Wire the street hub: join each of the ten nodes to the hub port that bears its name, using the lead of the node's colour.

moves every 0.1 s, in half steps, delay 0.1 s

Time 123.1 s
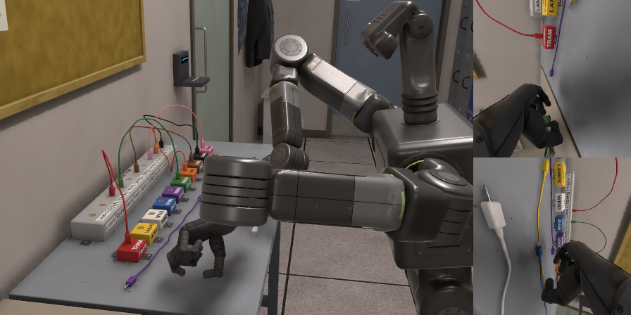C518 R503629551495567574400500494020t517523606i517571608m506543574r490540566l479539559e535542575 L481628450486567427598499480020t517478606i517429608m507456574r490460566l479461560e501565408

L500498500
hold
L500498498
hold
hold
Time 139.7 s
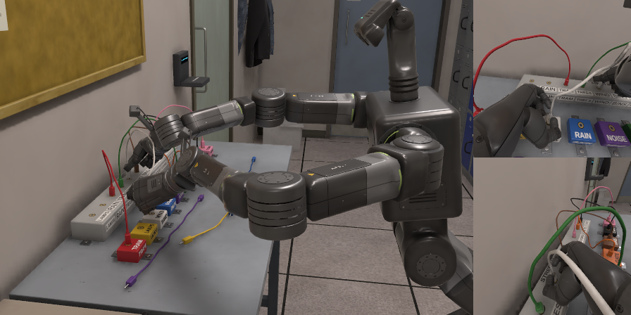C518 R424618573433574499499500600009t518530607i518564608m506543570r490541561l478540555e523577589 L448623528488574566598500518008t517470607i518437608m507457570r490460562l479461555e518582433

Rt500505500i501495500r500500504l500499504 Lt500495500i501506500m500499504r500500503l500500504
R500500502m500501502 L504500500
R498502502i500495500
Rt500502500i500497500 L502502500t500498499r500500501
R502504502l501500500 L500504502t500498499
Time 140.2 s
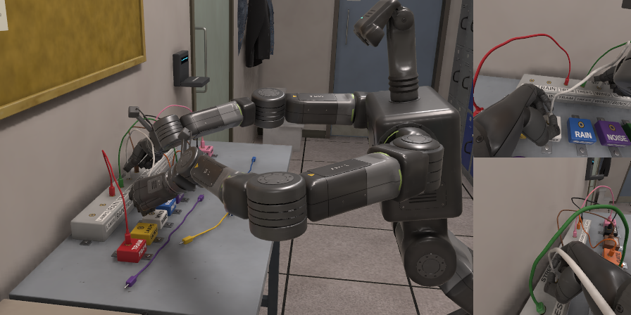C518 R424619573433574499499500600002t518535607i518559608m507544574r490541566l478539560e523578588 L448624528488574566598500518001t517465607i519442608m507456574r490460566l478461560e518582433

R502510502t500502500 L500510502
R502518502t500499499i500498499 L500514502t500501500i500502499
R502526502t500503498i501494497m500500498r500500498l500501498 L500522500t500498498i501506497m500500498r500500498l501500498e498504504
R502534502t500506497i502491496m500500497r500500497l501500497 L498528500t500495497i501508496m500500497r500500497e495506506
R502538502t499507497i501492497m500500497l501500497 L498532500t499494498i501508497m500500497l501499497
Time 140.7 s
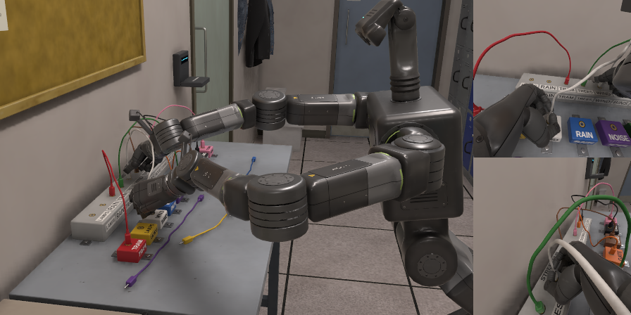C518 R424621573432574499499500600000t519537604i519555606m507544573r490541565l479539559e523579588 L448626528487574566598501518000t519463604i519445606m507456573r490460565l479461559e518583433

R500532502m500500497r500500497l501500497 L498530500i501506498m500500497r500500497
R500532502t499506498i501494498m500500497r500500497 Lt499495499m500500497r500500497l501500498
Rm500500497l500500498 Li501505499m500500497r500500497l500500498
R500532500t499506499i501495499m500500497r500500497l500500498 Lt498496499m500500497r500500497l500500498
Rt498505499m500500497l500500498 Lt498496500i500504499m500500497l500500498
R500530500t498506499m500500497r500501497l500501498 L500526502t498495499i500505499m500500497r500499497l500499498
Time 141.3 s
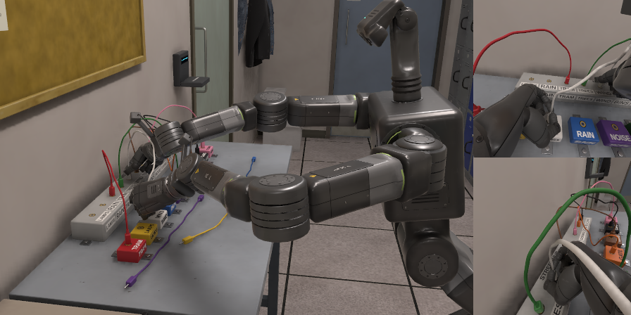C518 R424622573432573500499499600000t520537603i520554605m507544568r490540560l479539554e523581587 L448626528487574566598502518000t520464604i520446606m507456568r490460560l479460555e518583434

R500518502i500494498m500500497l500501498 L500518502t499493499i501506498m500500497l500499498
R502506502t498507498m500500497r500501498 L502506500t499493498m500500497r500499498l500499498
R502498502m500501498r500501498l500501499 L502498502i501507497m500499498r500499498l500499498
R502492502t499507498i501493498l500501499 L502490502t499493498m500499498
R502490502r499501499l500501499 L502490502
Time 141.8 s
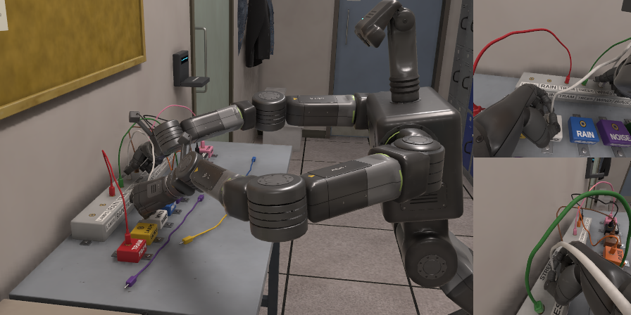C518 R424621573433574499499500600000t519537604i519554606m507544563r490542557l478541552e523580588 L448626528488574566598500518000t519463604i520447606m507456564r490459557l478459552e518583434

L502490500t500492497i501507496r499498499
Rt501508497i502493496r500501500
Li502508496
Ri501492496 Lt501491496
R504496504t501506498i498495497m500500501l500500501 L502496500t501493497i501505497m500500501r500500501l500500501
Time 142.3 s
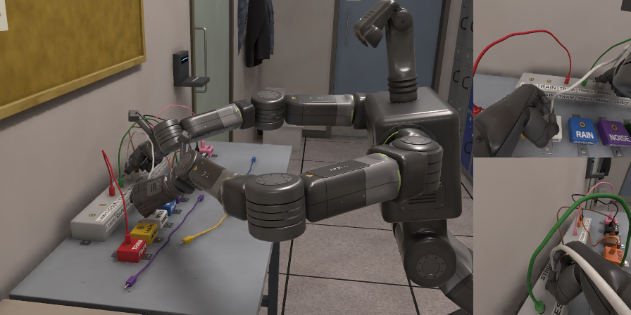C518 R424621573433574499499500600000t517538605i522551607m507545563r490543556l478542551e523579589 L448625528488575566598500518000t518463605i520448607m507455562r490457556l478458551e518582433

R504500504t501498500i497503499m500499505r500498503l501499503 L502500500t500501500i496495499m500501505r500500503
R506502505t500489501i496515501m500498508r500499505l501498507 Lt500510501i495484501m500502508r500501506l501502504
R508500503t500486502i498519501m500500506r500498506l500498505 L500500498t499514501i496481501m500500506r500502506l501503507
R512492501t500488501i497517501m500500506l500499503 L509492489t500512501i497485501m499500506l501502506
R520478500m500500504r500500502l500500502 L520478476m499500505
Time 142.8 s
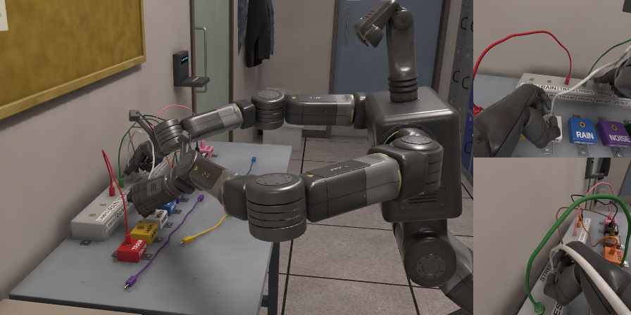C518 R424621573433574500499500600010t517529606i519563607m507543570r490541561l478540556e523579589 L448625528488574566598500518010t517471606i518436608m507457569r490458561l478460555e518582433

R526470500505496494500i498505500r500500502 L531468465492502499500t500502500r500500502l500500502
R524472500513488487500i499500500r500500502l501500502 L538470463480504500500
R520478500520482480500i500499500r500500502 L539474466472506499500r500500502e513460485
R518484500524480476500r500500502 L539478466468508501500e513456487
R518484498524480476500 L539478466466508501500r500501501e513462487
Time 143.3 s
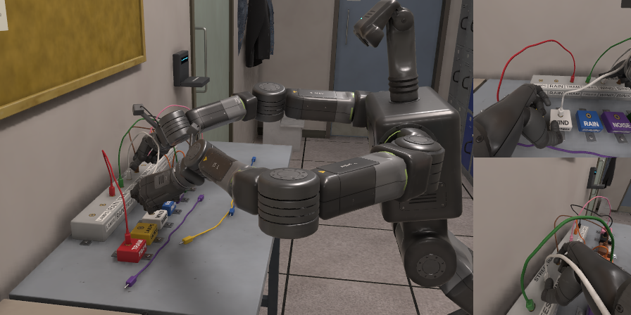C518 R429615573439579501492492599020t517523607i517572608m507543574r490541565l479539559e524574594 L455620520489581557599502516019t517477607i517428608m506457574r490459565l478461559e523577427

R518488496524478476500 L542480462466508501500l501500500
R520484498524478476500 L540478462466508501500r500501501
R522486498524480476500 L538476459466508501500
R524490496524480476500 L536476459466508501500
R527492493524480476500 L532474457466508501500
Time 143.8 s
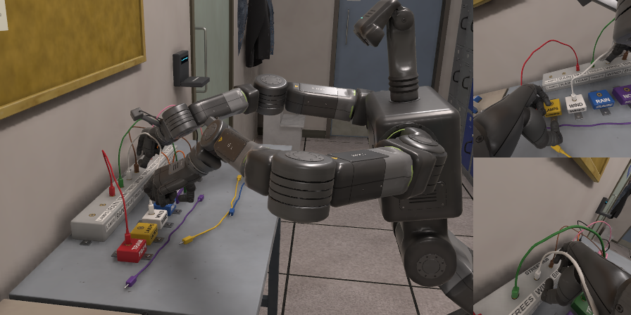C518 R434612573456589510471475592020t517522607i517571608m507543574r490541566l479539559e524569594 L464615508491594532599507508020t517477606i517428608m506457574r490460566l479461559e527568423

R529494493524480476500 L526474454466508501500
R533496493524478476500 L522474454466508501500
R537498493524478476500 L517474451466508501500e513474491
R539500494524480476500 L511474451466508501500e515474495
R543504492524480476500 L503472450468506501500
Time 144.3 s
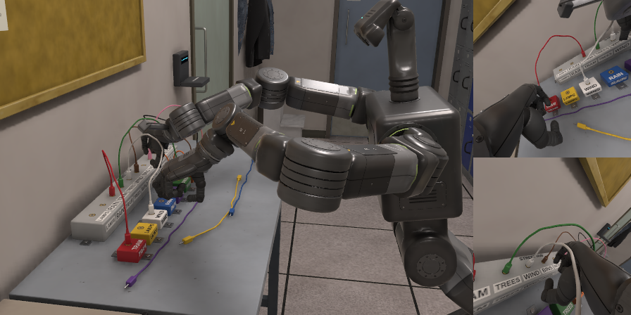C518 R442612571473593523448465578020t517522607i517571608m507543574r490541566l479539559e525565595 L470609495491600504600509498020t517477606i517428608m506457574r490460566l479461559e531562420

R545506490524480476500 L497476449468506501500
R547510490524480476500 L489478451466508501500
R549512491522480476500 L483480450466508501500
R553514491522480476500e501494506 L475484451466508501500
R555516489524478476500e500498502 L471490451466506501500e497490508
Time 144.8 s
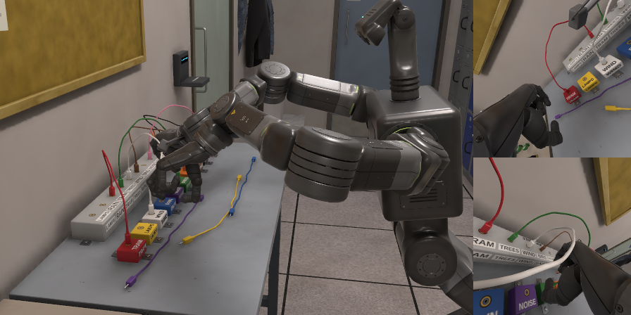C518 R453614569487591540428464559020t517522607i517571608m507543574r490541566l479539559e526561596 L468604481489596476599508489020t517477606i517428608m506457574r490460566l479461559e533558419

R555520487524478476500 L466498455466508501500e495488510
R553520487524480476500 L462502456466508503500
R553524489524480476500 L462518458466508503500
R551528489524480476500 L461532462466506503500
R545528490524480476500 L463548468468508501500
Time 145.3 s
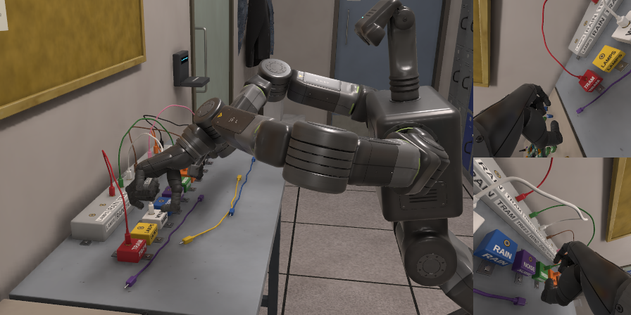C518 R467619566496582557412470537020t517522607i517571608m507543574r490541566l479539559e526560596 L458604468486585449598505480020t517477606i517428608m506457574r490460566l479461559e532557421

R539530492525480474500 L464562474468508501500
R531528493522482478500 L472576479470508501500
R522524496516486483500 L483578488478506502500e474528522
R514518497509490491500 L492570495486504503500e478522520
R508512501e496516500 L498552498
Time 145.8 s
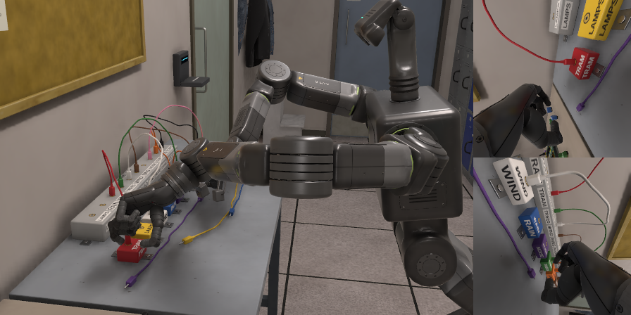C518 R476626564500570571403483517020t517522607i517571608m507543574r490541566l479539559e526561592 L450620460481569430597500474020t517477606i517428608m506457574r490460566l479461559e526563426

R504506500e496520504 L500532500
L502514500
hold
hold
hold
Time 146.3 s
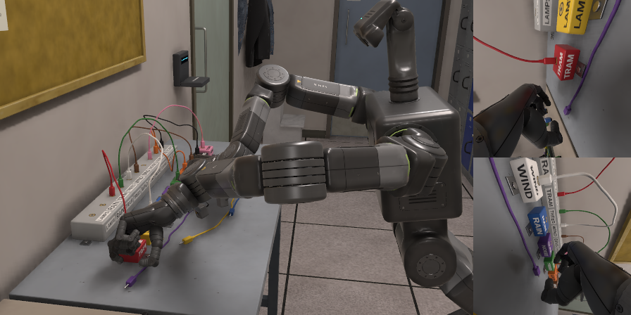C518 R477628564500569572402484515020t517522607i517571608m507543574r490541566l479539559e525563593 L449628460480567428596500473020t517477606i517428608m506457574r490460566l479461559e524566427

hold
hold
hold
L504496500
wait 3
R502516502500500498500t500505500i501495500 L502516502t501495500i501505500
R504534502e494536499 L500534502
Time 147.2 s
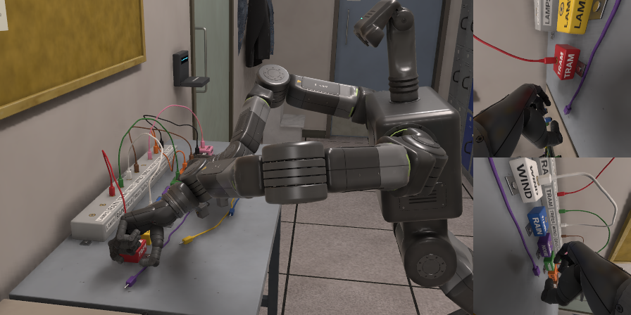C518 R476628564500569572402484515020t517522607i517571608m507543574r490541566l479539559e525563593 L449628460480567428596500473019t517477606i517429608m506457574r490460566l479461559e524565427

R504540500502500500500i500495500e492548497 L502542502500502500500i501505500
R502532500t500502500i500495500e494542497 L502532502t500498500i500505500
R502520500i500495500 L504520500i500505500
R504510502t500502500i500495500 L502510500t500499500i500505500
R504504502t500503500i500495500 Lt500497500i501505500
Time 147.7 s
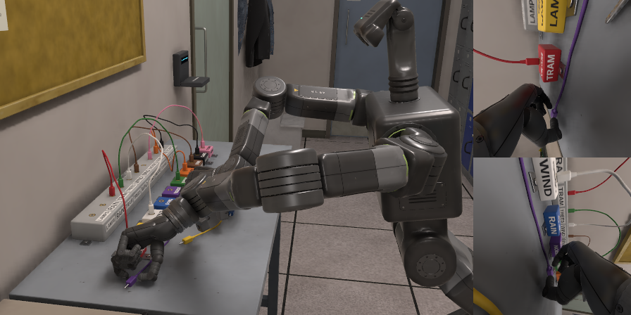C518 R477636564500568573402484515010t517528607i518563608m507543574r490541566l479539559e524571592 L449636460480567429596500472010t517472607i518437608m506457574r490460566l479461559e523569428

Rt500504500i500495500 Lt500496500i501505500
Rt500504500i500501500 Lt500496500i501505500
Rt501504500 Lt500497500i500505500
Lt500497500i500505500
Rt500503500i500501500 Lt500498498i500504498
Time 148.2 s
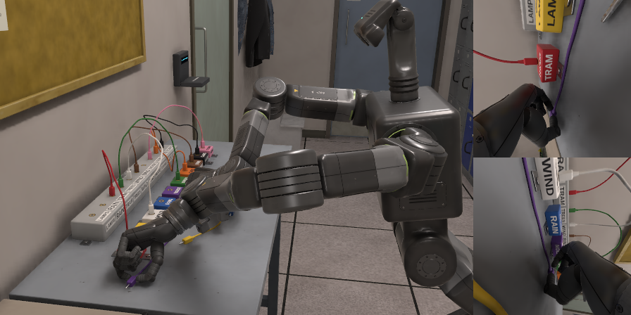C518 R477637564500568573402484515004t518533607i518561608m507543574r490541566l479539559e524572592 L449637460480567429596500472003t517467607i518443609m506457574r490460566l479461559e522570428

Rt500503500 Lt501490494i502511493m500500498r500499498l500499498
Rt500503500 Lt502482489i504517487m501500497r500500497l501500497
Lt503481488i505518486m500500497
Rt500501498i500497499 Lt503479487i505521485m500500497r500500497l501500497
Rt501508494i502489495m500500498r500500498l500500498 Lm500500497r500500497
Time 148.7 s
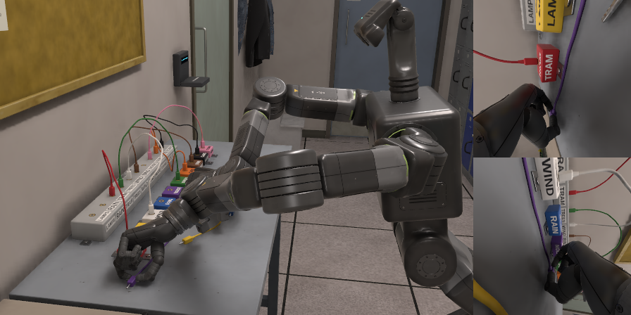C518 R477637564500568573402484515001t518536607i518562608m507543574r490541566l479539559e524572592 L449637460480567429596500472001t518466606i518443608m506457571r490460563l479461556e522570428

Rt502516489i504482490m500500497r500500497 Lm500500497l500500498
Rt501512493i502488494m500500498r500500498 Lm500500497r500500497l500500498
R502496502t500503499i500499499m500500501r500500501l500500501
R502494502t500499500i500503500m500500502r500500502l500500502 Lm500500497r500499497l500499498
Rt500498500i500504500m500500502r500500502
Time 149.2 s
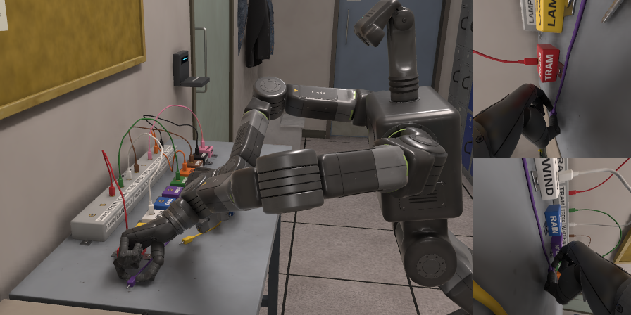C518 R477637564500568573402484515000t518536606i518560607m507543572r490540564l479539558e524572592 L449637460480567429596500472001t518466607i518443609m506457567r490460559l479460553e522570428

R502492500t500497501i499504501
R502482500t500497501i499503500 Lt502479487i505521484m500499498r500499499l500499499
R502472500t499491501i499507500
R502466502t499490501i499507500
R502466502t499491501 Lm500499499r500499499l500499499
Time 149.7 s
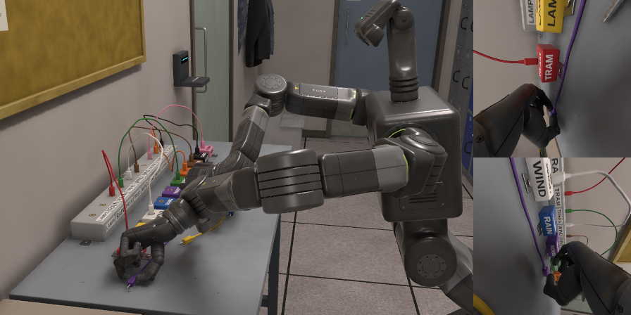C518 R477633564500568573402484515011t517529607i517568607m507543574r490541566l479539559e524570593 L449637460480567429596500472001t518466607i518443609m506456563r490459557l478459552e522570428

R502474502t500496499
R502482502
Rm499500501
hold
hold
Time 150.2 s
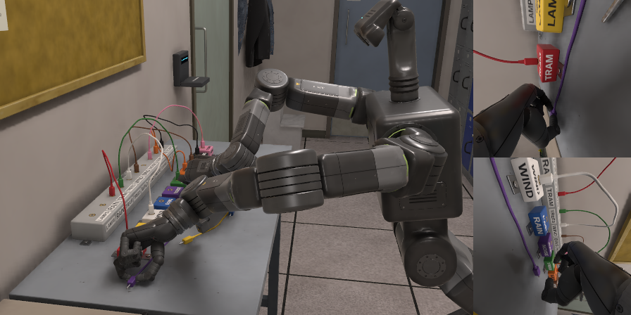C518 R477628564500568573402484515019t517523607i517571608m506543574r490541566l479539559e525566594 L449637460480567429596500472002t518466607i518443609m506455563r490458556l478458551e522570428

R502516502t500504500i500496500
R502534504t500505500i500495500
R501540506
R501530506i500495500
R502518502498500500500t500501500i500495500
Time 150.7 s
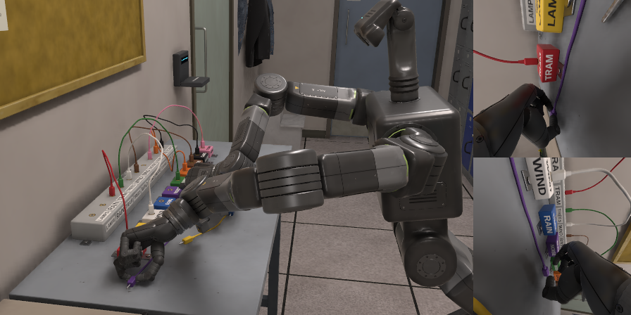C518 R477635565500568573402484515012t517528607i517567608m506543574r490541566l479539559e524569593 L449637460480567429596500472002t518466607i518443609m506455563r490458556l478458551e522570428

R502510500t501501500i501495500
Rt501502500i501495500
R502502502t500503500i501495500
Rt499504500i500495500
R502498502i500495500
